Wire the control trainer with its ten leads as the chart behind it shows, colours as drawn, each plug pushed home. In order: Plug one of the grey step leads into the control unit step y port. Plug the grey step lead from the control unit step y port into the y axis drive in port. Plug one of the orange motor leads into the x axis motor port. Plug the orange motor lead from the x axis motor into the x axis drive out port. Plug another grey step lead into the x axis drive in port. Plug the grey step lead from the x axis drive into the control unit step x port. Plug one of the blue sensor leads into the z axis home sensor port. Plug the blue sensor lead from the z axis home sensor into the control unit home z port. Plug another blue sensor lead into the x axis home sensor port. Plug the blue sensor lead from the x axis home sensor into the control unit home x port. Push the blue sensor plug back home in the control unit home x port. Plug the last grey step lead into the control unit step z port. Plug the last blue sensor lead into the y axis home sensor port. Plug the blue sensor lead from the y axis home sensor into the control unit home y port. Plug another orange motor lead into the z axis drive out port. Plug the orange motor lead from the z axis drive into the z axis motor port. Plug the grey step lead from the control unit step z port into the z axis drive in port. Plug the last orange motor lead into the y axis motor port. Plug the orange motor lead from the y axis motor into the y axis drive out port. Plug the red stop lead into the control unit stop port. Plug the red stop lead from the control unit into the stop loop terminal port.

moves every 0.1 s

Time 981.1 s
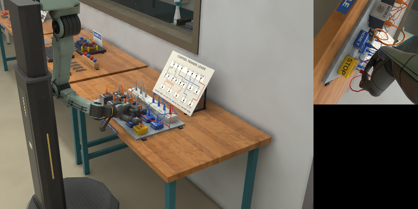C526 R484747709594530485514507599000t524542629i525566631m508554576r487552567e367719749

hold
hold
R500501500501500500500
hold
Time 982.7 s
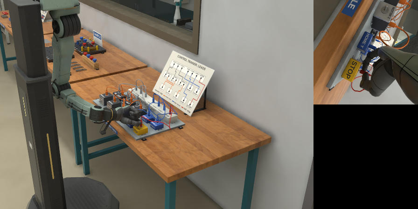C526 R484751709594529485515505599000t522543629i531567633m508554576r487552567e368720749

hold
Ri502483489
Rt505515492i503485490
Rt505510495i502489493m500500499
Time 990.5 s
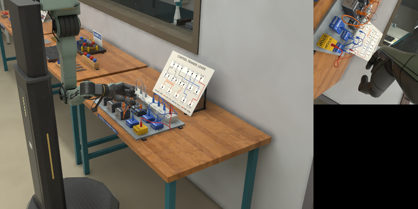C526 R479708693594530485515505599011t523535629i523578630m508552590r487549580e384724737

R517467479
R514474483
R510483488
R506490493
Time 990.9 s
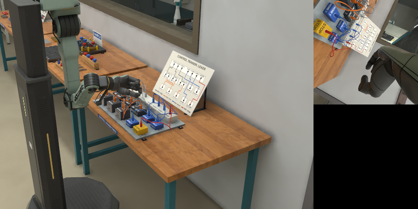C526 R485696685594530485514505599011t523535629i523578630m508552590r487549580e393725722

R502495497
R501498499
hold
hold
hold
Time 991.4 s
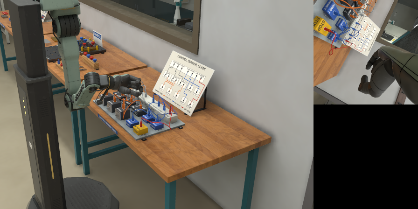C526 R486695684594530485515505599011t523535629i523578630m508552590r487549580e394725720

R499497498t499496500i499504500
R498493494t500492500i499508500
R497487489t500490500i499510500
R497482485t499491502i499509502
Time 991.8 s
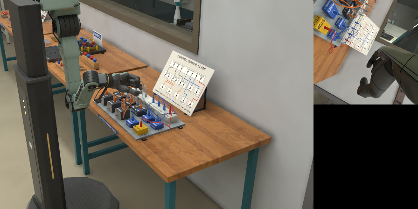C526 R485691681594529485515505599024t522526629i522587630m508552590r487549580e396725716

R496476480
R495472477t499497501
R495470476
R495471476
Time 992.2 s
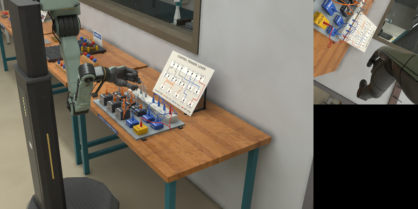C526 R483678671594530485514505599030t521522631i522591632m508552590r487549580e402722701

R495475479
R496480483
R498486489
R499492494
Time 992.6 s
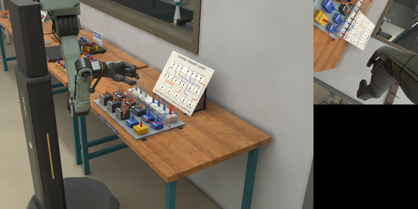C526 R481671664594530485514505599030t521522630i522591632m508552590r487549580e405717689

R499496497
hold
hold
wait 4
R500499500
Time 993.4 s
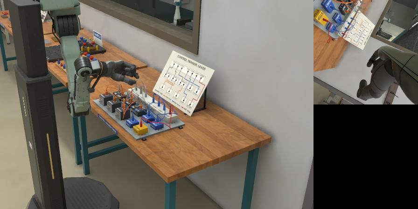C526 R481670664594530485515505599030t521522630i522591632m508552590r487549580e406717688

hold
R500500500
hold
hold
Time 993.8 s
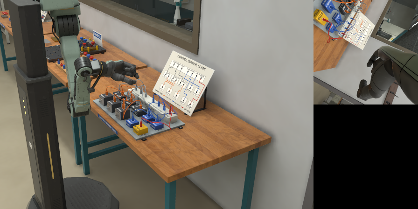C526 R481670664594530485515505599030t521522630i522591632m508552590r487549580e406717688

hold
hold
hold
hold
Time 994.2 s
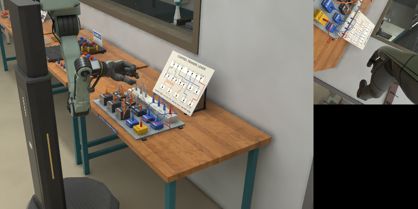C526 R481670664594530485515505599030t521522630i522591632m508552590r487549580e406717688

done
